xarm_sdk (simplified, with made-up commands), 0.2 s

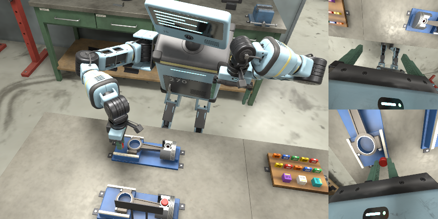R 573 -195 954, -1 -1 -100, 99 10 -1, 22. L 390 186 1151, 0 0 -100, 0 -100 0, 110. Base. Camera 1157 94 1774, -70 -14 -70, -24 97 5
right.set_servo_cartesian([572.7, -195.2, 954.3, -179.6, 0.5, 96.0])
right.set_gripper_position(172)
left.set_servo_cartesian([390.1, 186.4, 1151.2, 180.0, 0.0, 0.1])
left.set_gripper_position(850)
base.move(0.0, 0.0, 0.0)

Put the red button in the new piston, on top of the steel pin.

right.set_servo_cartesian([556.3, -142.5, 964.2, -179.6, 0.3, 96.0])
right.set_gripper_position(6)
left.set_servo_cartesian([390.1, 186.4, 1151.3, 179.9, 0.0, 0.1])
base.move(0.0, -0.1, 0.0)
